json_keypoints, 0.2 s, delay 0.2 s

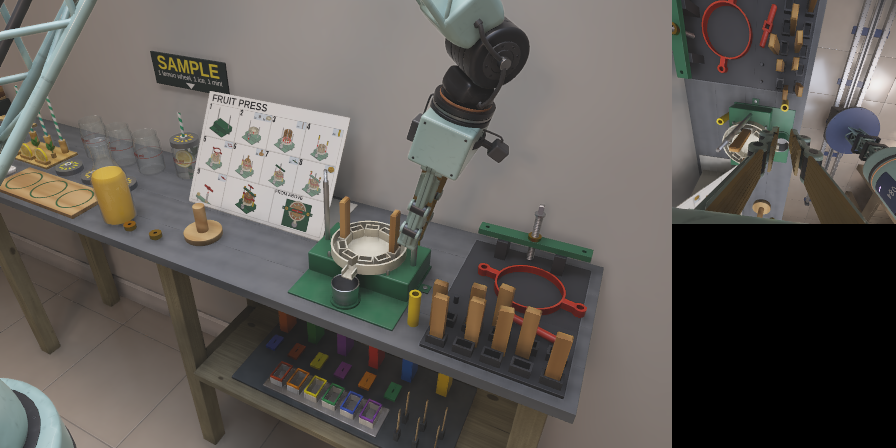R 659 -335 216, 1 24 -97, -100 0 -1, 22. Camera -55 -586 737, 72 41 -56, 48 -88 -2
{"arm": {"points": [657.6, -364.1, 331.9, 679.7, -335.0, 215.8, 638.0, -335.1, 215.3]}}

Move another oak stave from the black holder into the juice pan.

{"arm": {"points": [634.9, -451.5, 294.6, 655.4, -407.6, 182.8, 613.8, -407.4, 183.0]}}
